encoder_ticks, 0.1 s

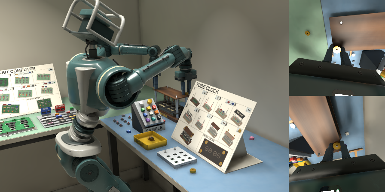R joints 108 -5 -118 53 -57 79 145, 548 31 951, 0 0 -100, 100 -9 0, 23. L joints 106 48 -103 98 100 -88 -149, 476 239 952, -1 1 -100, -30 -95 -1, 23. Torso joints 340. Base. Camera -531 -1579 1512, 44 85 -28, 88 -47 -5
3282,1995,704,2652,1401,2949,3699,23,3251,2598,874,3164,3186,1048,351,23,340,0,0,2048

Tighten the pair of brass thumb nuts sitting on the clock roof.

3285,1994,699,2652,1407,2946,3749,14,3251,2597,874,3164,3185,1048,345,14,340,0,0,2048
